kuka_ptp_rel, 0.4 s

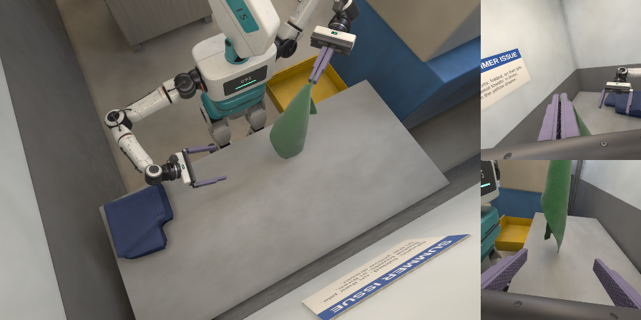R joints 70 87 -63 103 153 -74 -75, 401 -256 1120, 10 91 -40, 99 -10 0, 128. L joints 21 137 17 113 18 34 123, 398 114 1443, 58 -79 -19, -81 -57 -14, 3. Torso joints 366. Base. Camera 770 -307 2154, -31 13 -94, 44 90 -2

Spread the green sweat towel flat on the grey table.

R: PTP_REL {A1 -0.46, A2 -0.14, A3 -0.28, A4 -2.17, A5 1.94, A6 -1.90, A7 -2.35}
L: PTP_REL {A1 -5.24, A2 1.10, A3 7.46, A4 -2.91, A5 3.15, A6 -1.16, A7 6.35}
L: GRIP(0.0)
